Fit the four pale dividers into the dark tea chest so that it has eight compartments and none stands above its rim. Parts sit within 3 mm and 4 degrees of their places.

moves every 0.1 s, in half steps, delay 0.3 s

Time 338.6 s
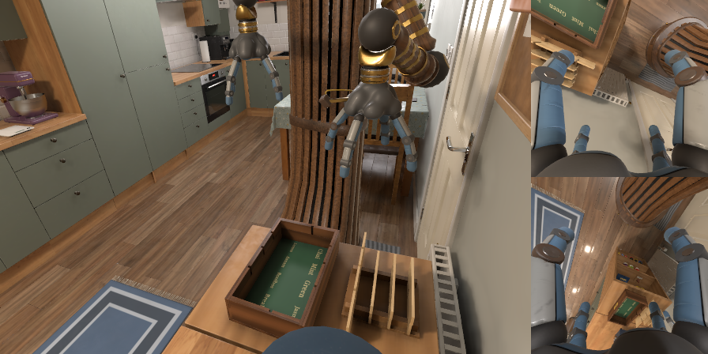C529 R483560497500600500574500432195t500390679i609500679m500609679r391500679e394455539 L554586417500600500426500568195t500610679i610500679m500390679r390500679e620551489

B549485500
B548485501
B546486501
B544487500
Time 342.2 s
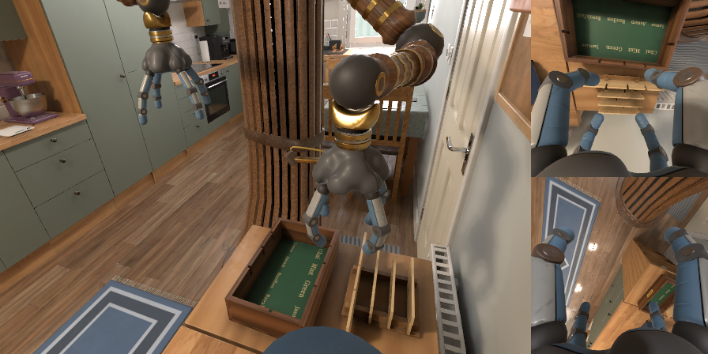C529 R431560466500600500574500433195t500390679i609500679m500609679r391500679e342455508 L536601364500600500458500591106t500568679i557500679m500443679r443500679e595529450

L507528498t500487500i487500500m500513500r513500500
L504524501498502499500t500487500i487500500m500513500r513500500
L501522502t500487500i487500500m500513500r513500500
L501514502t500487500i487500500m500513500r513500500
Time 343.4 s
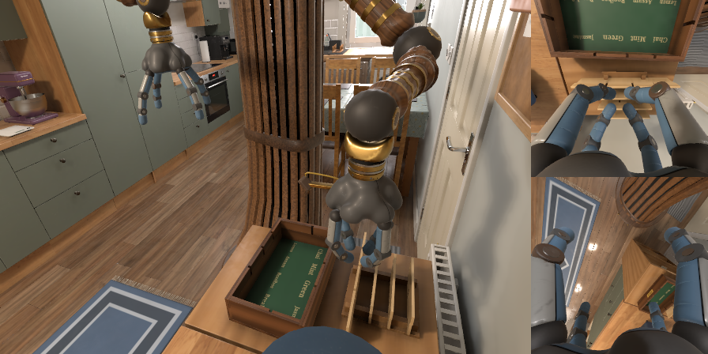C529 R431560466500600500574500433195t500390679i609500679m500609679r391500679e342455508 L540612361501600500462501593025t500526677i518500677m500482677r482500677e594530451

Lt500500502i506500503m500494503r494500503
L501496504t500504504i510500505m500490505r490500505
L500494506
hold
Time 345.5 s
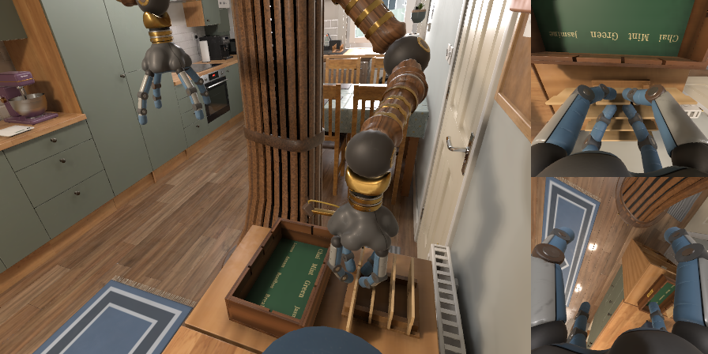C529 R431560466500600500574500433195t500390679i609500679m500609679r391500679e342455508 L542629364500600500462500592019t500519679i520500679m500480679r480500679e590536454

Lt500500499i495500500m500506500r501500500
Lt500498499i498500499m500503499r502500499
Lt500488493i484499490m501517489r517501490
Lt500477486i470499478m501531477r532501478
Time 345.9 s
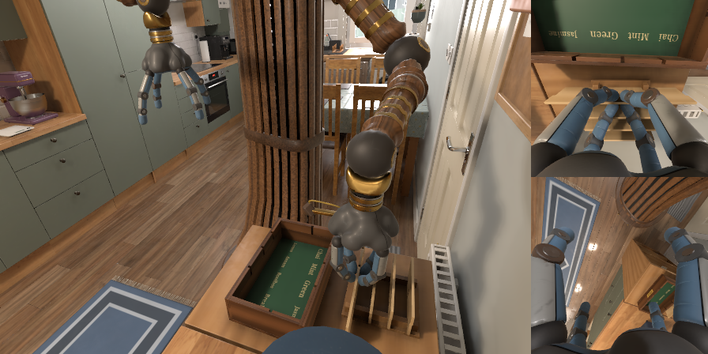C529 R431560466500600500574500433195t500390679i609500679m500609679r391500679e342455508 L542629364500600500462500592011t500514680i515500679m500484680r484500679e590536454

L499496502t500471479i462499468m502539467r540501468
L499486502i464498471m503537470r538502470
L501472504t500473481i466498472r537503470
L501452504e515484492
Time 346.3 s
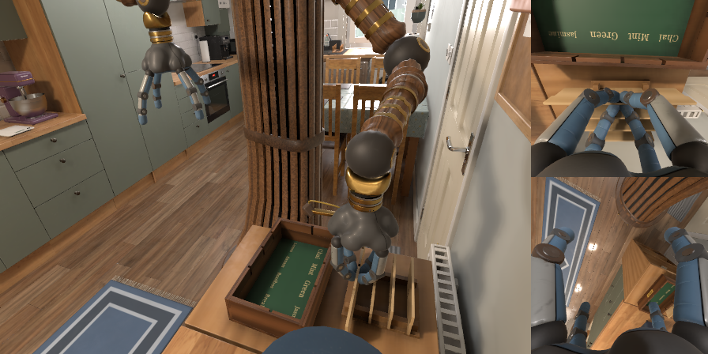C529 R431560466500600500574500433195t500390679i609500679m500609679r391500679e342455508 L542630364500600500462500592004t500512678i511501677m498488678r487499678e590536454

L499432504e520478489
L497420503e520476489
L490418505
L456436514t500474481i466497472r536505470
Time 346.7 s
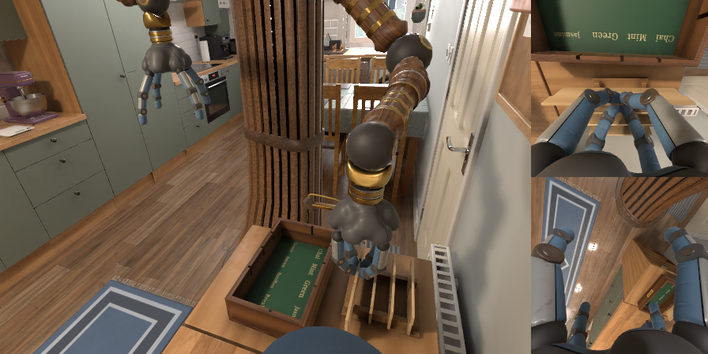C529 R431560466500600500574500433195t500390679i609500679m500609679r391500679e342455508 L542622364500600500462500592003t500511677i511502676m498488677r488498677e593533454

L419460527
L394482534500502500500
L388494534500504500500
L399504531e457520469
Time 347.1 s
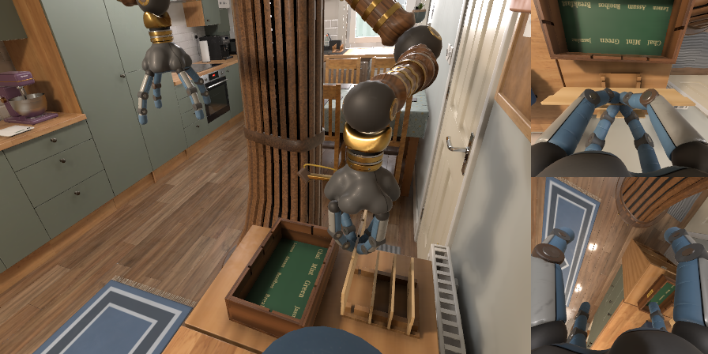C529 R431560466500600500574500433195t500390679i609500679m500609679r391500679e342455508 L535607366500600500462500592003t500511677i511501676m498488677r488498677e593531452

L419510528i466496473m504536470r536506470
L451518519
L478524510
L494520505
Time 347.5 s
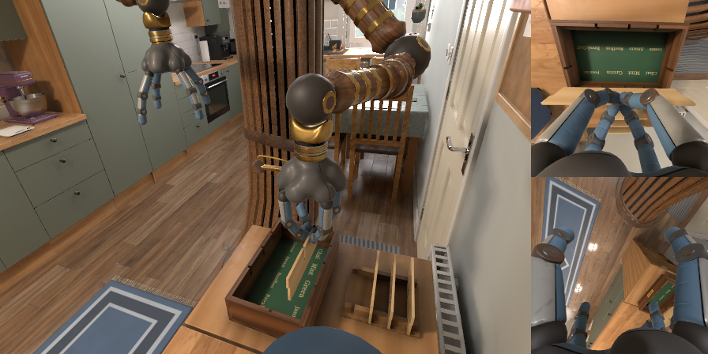C529 R431560466500600500574500433195t500390679i609500679m500609679r391500679e342455508 L513607372500600500464500593003t500511677i511501676m498488677r488498677e585536447

L499510504
L501504502t499474481i466495473r536507470
L501502502
L499500504
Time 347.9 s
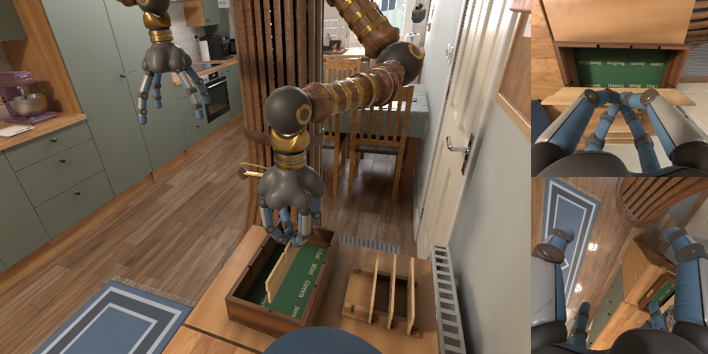C529 R431560466500600500574500433195t500390679i609500679m500609679r391500679e342455508 L508611374500600500463500593003t500511677i511501676m498488677r488498677e582538448

L499498504
Lt499474481m505536470r536508470
hold
hold
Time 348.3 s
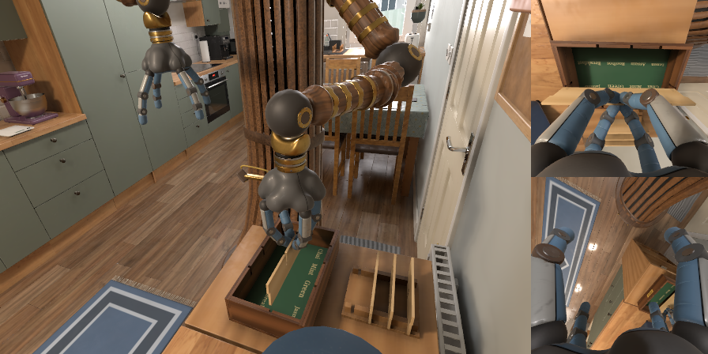C529 R431560466500600500574500433195t500390679i609500679m500609679r391500679e342455508 L508612374500600500463500593003t500511677i511501676m498488677r488498677e582538448

L501500502
L501502504502500499500
L501504504t499474481i467494473m506536470r536509470
L501506504502500499500
L501512504
L501518504
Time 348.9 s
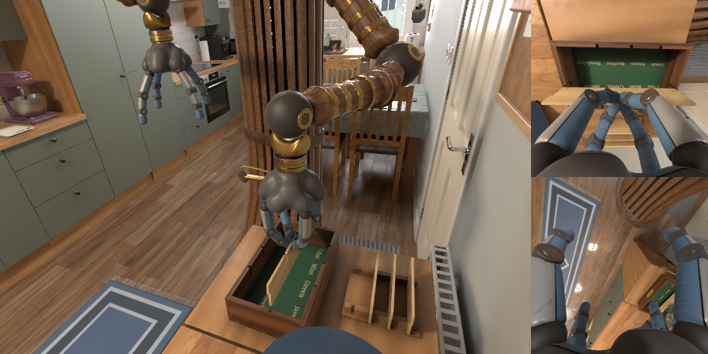C529 R431560466500600500574500433195t500390679i609500679m500609679r391500679e342455508 L508613374500600501463499593003t500511677i511501676m498488677r488498677e582538447

L501526502t499474481i467493474r536510470
L499528502t499474481
L499524504t499474481r536511470
L499516504t499474481
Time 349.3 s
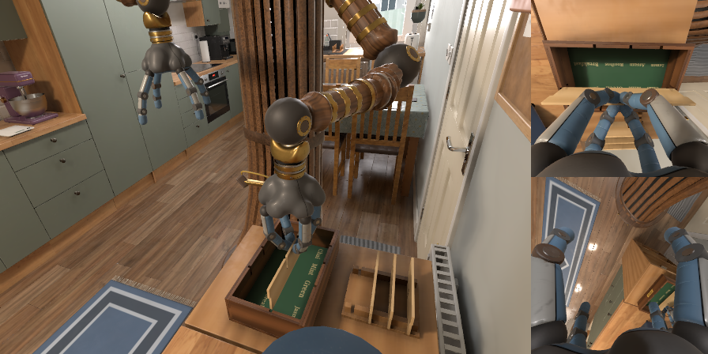C529 R431560466500600500574500433195t500390679i609500679m500609679r391500679e342455508 L508617374501600502463498593003t500511677i511501676m499488677r488498677e581539448

L499506502t499474481
L501500502t499474481
Lt499474481m507536470
Lt498474481i467492474r537512470
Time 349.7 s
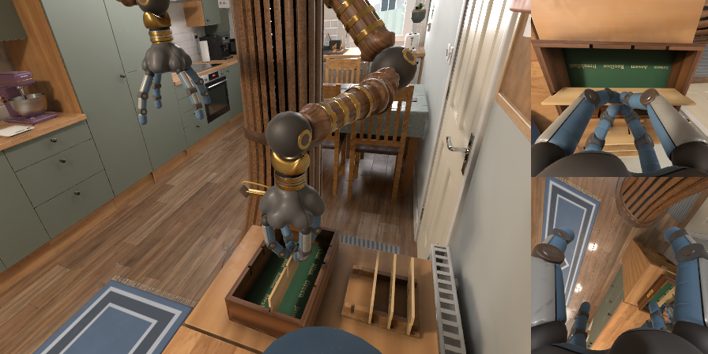C529 R431560466500600500574500433195t500390679i609500679m500609679r391500679e342455508 L508622374501600502463498593003t500511677i511501676m498488677r488499677e579541448

L501498504t498474481
L501504504t498474481
L499510504501500498500t498473481
L499514502t498473481
L499516502t498473481e494498492
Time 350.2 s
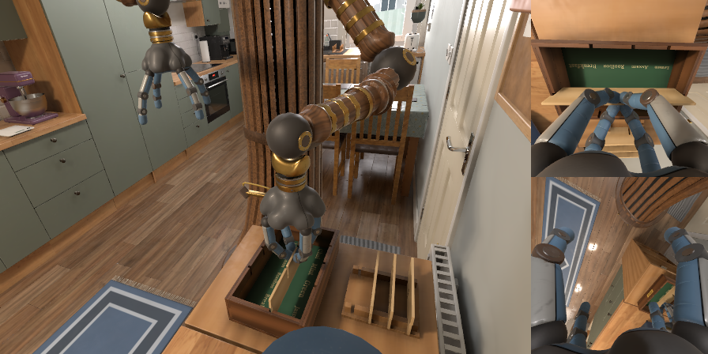C529 R431560466500600500574500433195t500390679i609500679m500609679r391500679e342455508 L508622374501600502463498593003t500511677i511501676m499488677r488499677e580541448

L499520504t498473481r537513470
L501522504t498473481i467491474
L501518504t498473480
L499514502t498473480m508536470
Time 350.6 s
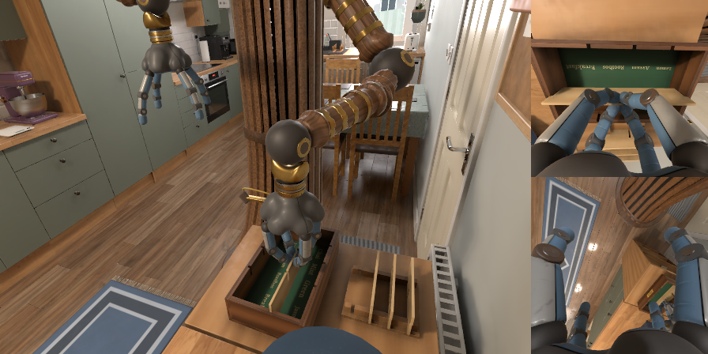C529 R431560466500600500574500433195t500390679i609500679m500609679r391500679e342455508 L508625374501600502463498593003t500511678i511501676m499488677r488499677e579541448

Lt498473480
Lt498473480
Lt498473480r537514469
Lt498473480
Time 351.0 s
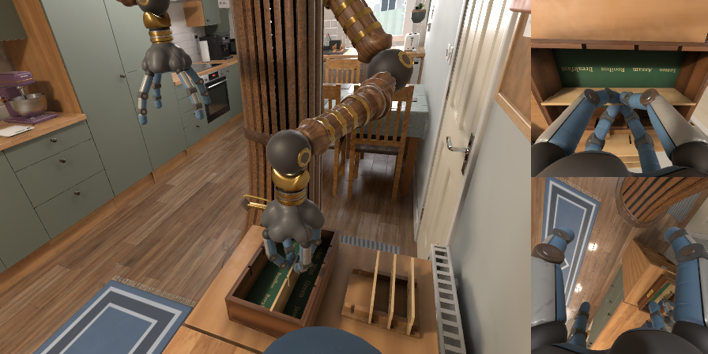C529 R431560466500600500574500433195t500390679i609500679m500609679r391500679e342455508 L508630374501600502463498593003t500511677i511501676m499488677r488499677e577542448

Lt498479486i474496482m506529479r531507477
Lt500493496i491497495m503510494r511504494
Lt500501500i501500500m500499500r499500500
L501502504t500501500m500499500
Lt500501499i502500499m500499499r499501499
Lt500502499i502499499m501499499r499501499
Lt500506500i506499500m501495500r495501500
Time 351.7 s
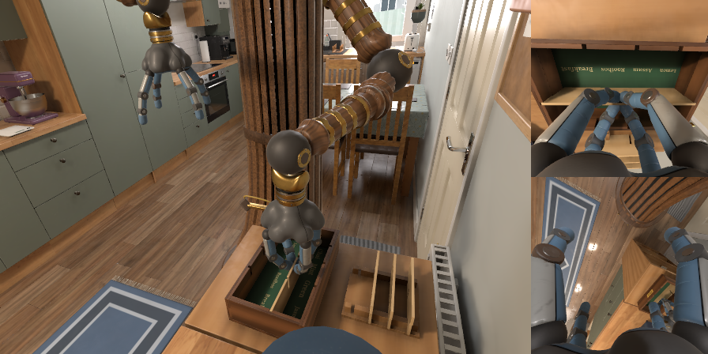C529 R431560466500600500574500433195t500390679i609500679m500609679r391500679e342455508 L508630374501600502463498593007t500513678i512502677m498486678r486498678e577542448

R501498504 Lt500508501i509498502m502492501r492502501
Lt500507501i509498502m502492501r492502501
Lt500503501i505499502m501496501r496501501
L499496502i501500501
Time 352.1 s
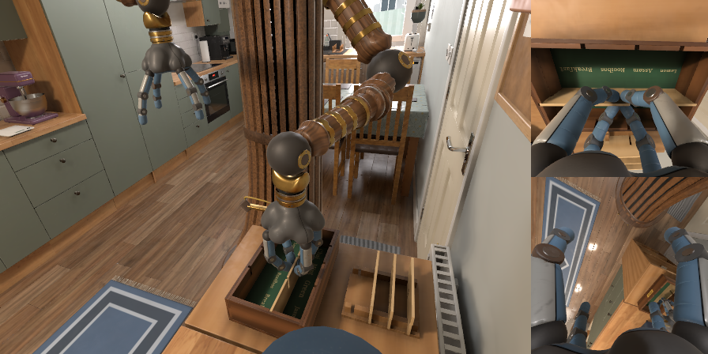C529 R431560466500600500574500433195t500390679i609500679m500609679r391500679e342455508 L508631374501600502463498593018t500519678i518501677m499482678r482499678e577542448

L499488502
L499476502
L501456502
L508440500
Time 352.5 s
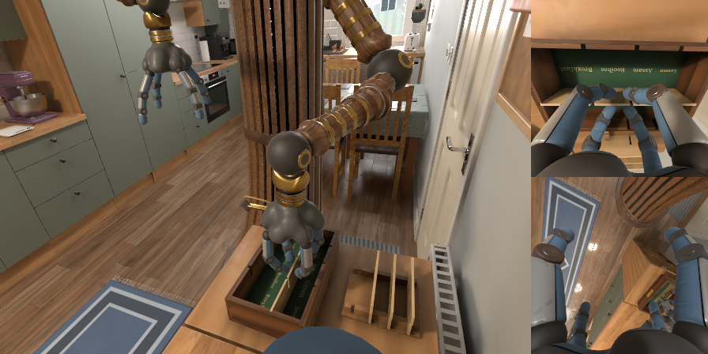C529 R431560466500600500574500433195t500390679i609500679m500609679r391500679e342455508 L508630374501600502463498593025t500522679i522500679m500478679r477500679e578542448

L535440487e528476489
L564452473500500500500e536470492
L588472461499498502500e538470497
L601490454498498501500
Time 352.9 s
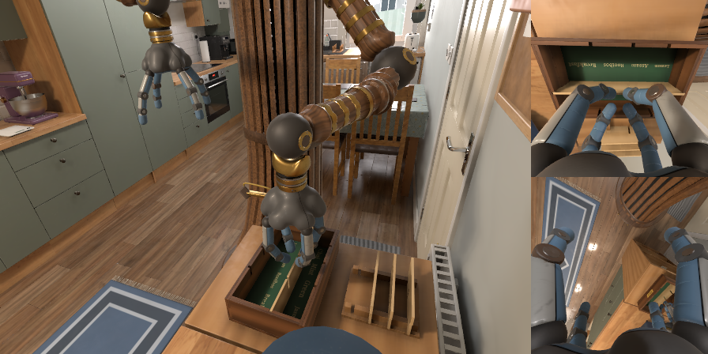C529 R431560466500600500574500433195t500390679i609500679m500609679r391500679e342455508 L511619373502600502463499593025t500522679i522500679m500478679r478500678e582539448

L605498453
L600500456
L588504463498498499500
L567510471
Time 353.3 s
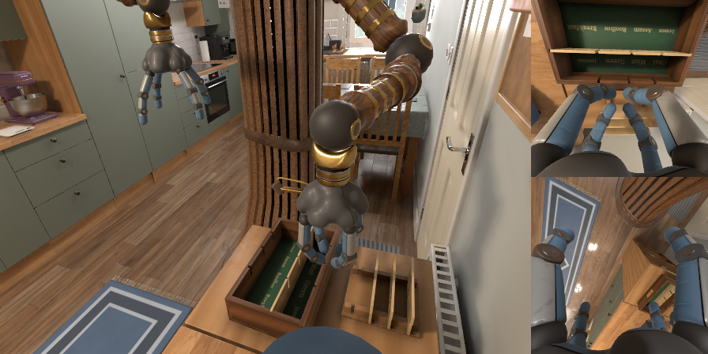C529 R431560466500600500574500433195t500390679i609500679m500609679r391500679e342455508 L532616363500600501463499593025t500522679i522500679m500478679r478500678e590533448

L540518485
L516522496498500499500
L501518502
L501508502
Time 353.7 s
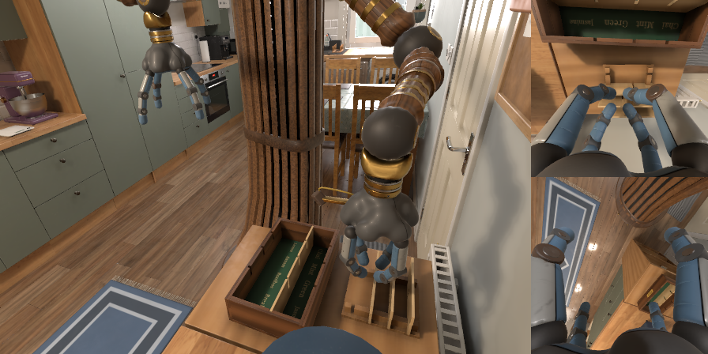C529 R431560466500600500574500433195t500390679i609500679m500609679r391500679e342455508 L547618356500600501462499592025t500522679i522500679m500478679r478500678e593530448

L499502502
L499502504
hold
hold
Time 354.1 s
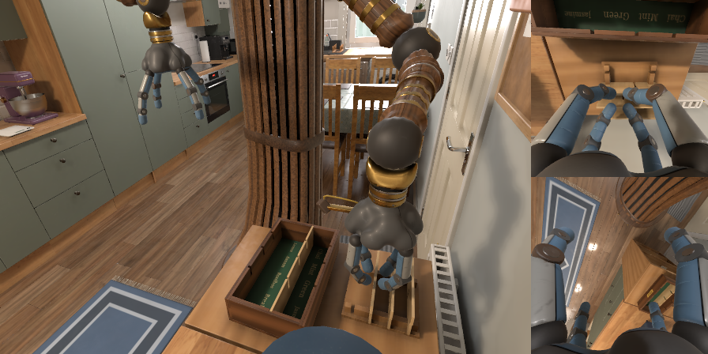C529 R431560466500600500574500433195t500390679i609500679m500609679r391500679e342455508 L548621355500600500462500592025t500522679i522500679m500478679r478500678e592531448

hold
L499506502
L499516502
L499522504
L501524504
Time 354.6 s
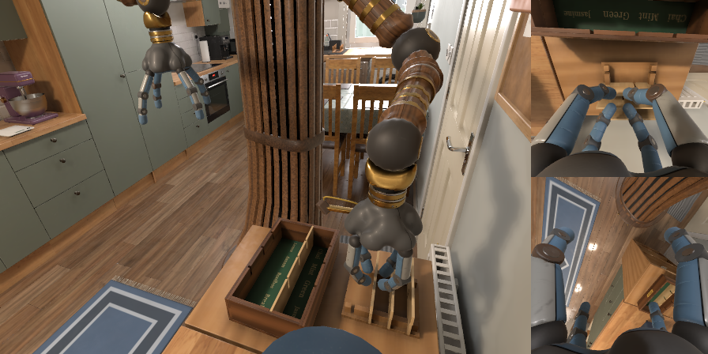C529 R431560466500600500574500433195t500390679i609500679m500609679r391500679e342455508 L548622355500600500462500592025t500522679i522500679m500478679r478500678e592531448

L499522504
L499518504t500497500i497500500m500502500r502500500
L501508504t500495500i495500500m500504500r504500500
Lt500495500i495500500m500505500r504500500
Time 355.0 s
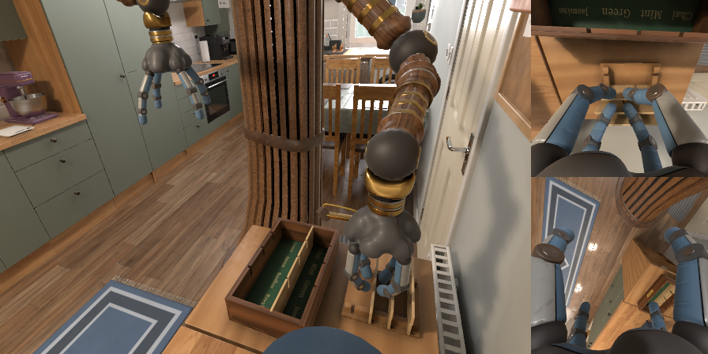C529 R431560466500600500574500433195t500390679i609500679m500609679r391500679e342455508 L548627355500600500462500592025t500522679i522500679m500478679r478500678e590533448

Lt500494500i494500500m500505500r505500500
Lt500495500i494500500m500505500r505500500
L499498502t500494500i494500500m500505500r505500500
Lt500499500i494500500m500501500r502500500
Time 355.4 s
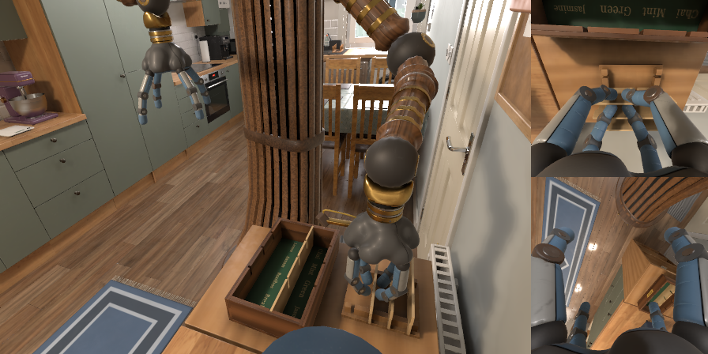C529 R431560466500600500574500433195t500390679i609500679m500609679r391500679e342455508 L548629355500600500462500592016t500517679i518500679m500481679r481500679e589533448

Lt500493496i491499495m500509495r509500495
Lt500483489i476499483m501525484r524501484
Lt500473481i464499470m501537472r537501472
L501496504t500473480i462499468m503538470r537502470
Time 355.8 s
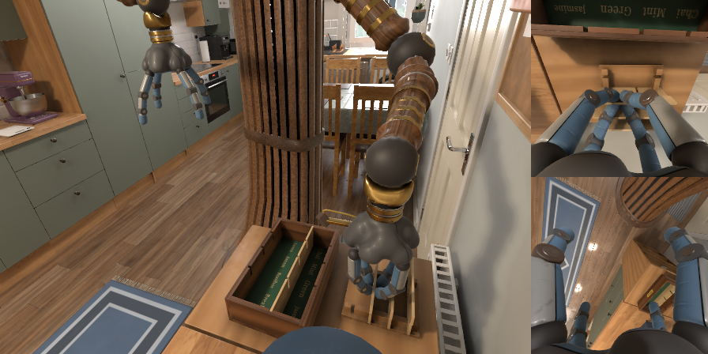C529 R431560466500600500574500433195t500390679i609500679m500609679r391500679e342455508 L548629355500600500462500592011t500514680i513501680m499484680r483499680e589533448

L501486504i464499469r536503471
L501472502i464498470m504536471
L499450502
L499430504r535504472e521476492
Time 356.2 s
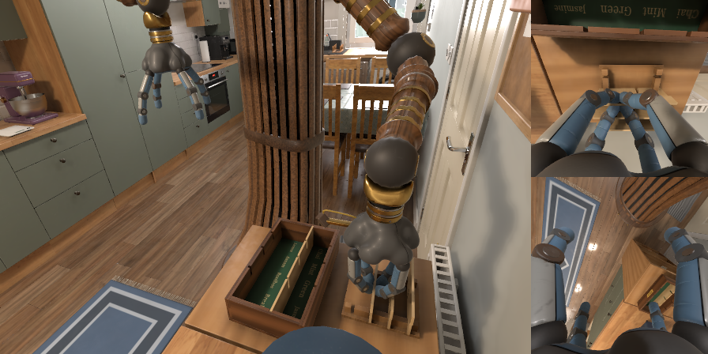C529 R431560466500600500574500433195t500390679i609500679m500609679r391500679e342455508 L548629355500600500462500592003t500511677i510501677m498488677r487498677e590533448

L496418505500502500500e526470491
L493416510500508500500
L472436531502530501500
L454462551502554501500
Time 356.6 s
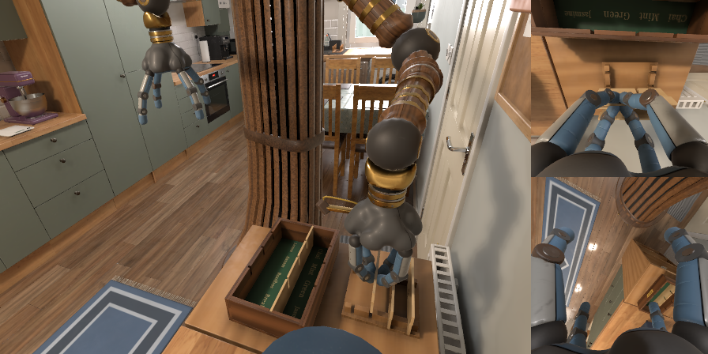C529 R431560466500600500574500433195t500390679i609500679m500609679r391500679e342455508 L548617355501600500462501592003t500511677i510501677m498488677r487498677e595528448

L440486564502568501500m505536471r535505472e505498510
L437496567500570500500e496512515
L434500568500570500500e501502504
L437498567502570501500e498504501
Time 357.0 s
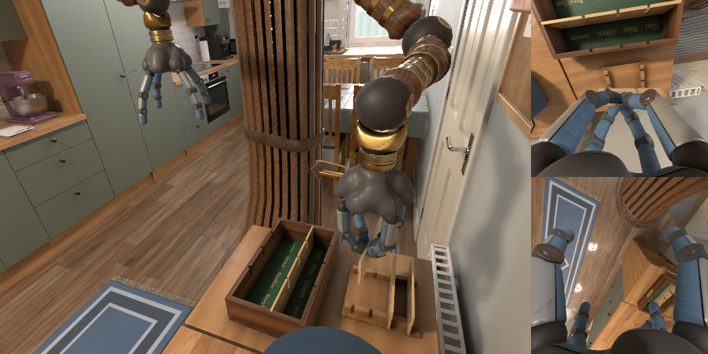C529 R431560466500600500574500433195t500390679i609500679m500609679r391500679e342455508 L541606363500600500490500599003t500511677i510501677m498488677r487498677e599525450

L439498566502572501500e493510504
L439498566502570501500t499474481i464497470m506536471r535506472e496500493
L439498568502570501500e495502490
L439500568502570501500e488510492
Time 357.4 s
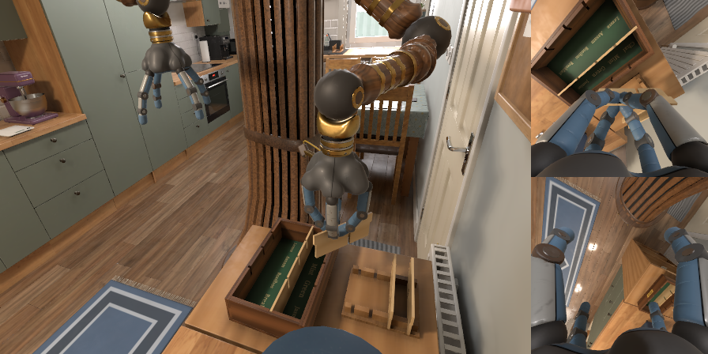C529 R431560466500600500574500433195t500390679i609500679m500609679r391500679e342455508 L526606377500600500543500590003t500511677i510501677m498488677r487498677e599527453

L443504560500564500500
L451508553500554500500
L469520535502534501500t499474481m507536471r535507472
L485530516502516501500
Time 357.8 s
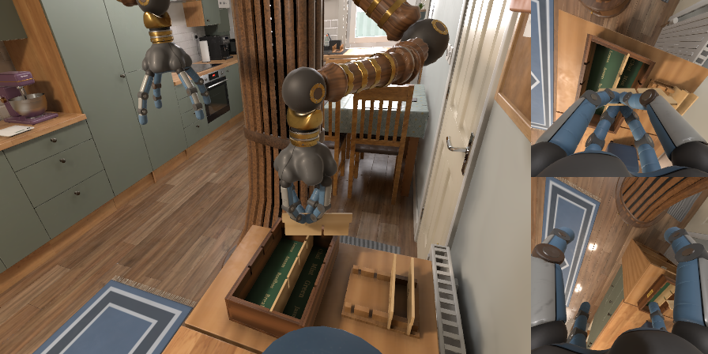C529 R431560466500600500574500433195t500390679i609500679m500609679r391500679e342455508 L513606391500600500583500556003t500511677i510501677m498488677r487498677e598527451

L496522507
L501510504
L501504502t499474481i464496470m508536471r535508472
L499502504
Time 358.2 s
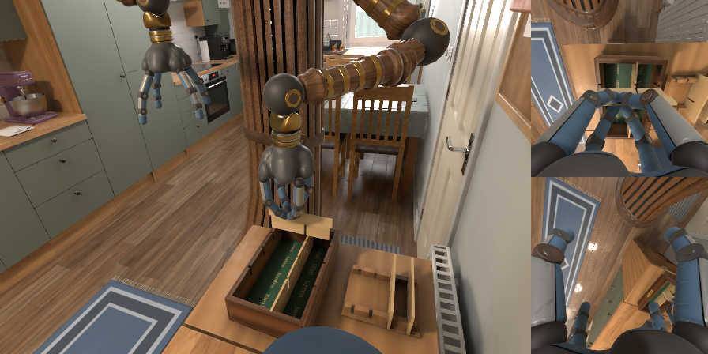C529 R431560466500600500574500433195t500390679i609500679m500609679r391500679e342455508 L507611397501600500593499536003t500511677i510501677m498488677r487498677e597527449

L499500504t499474481r535509472
Lt499474481
Lt499474481
Lt499474481i464495470m509535471
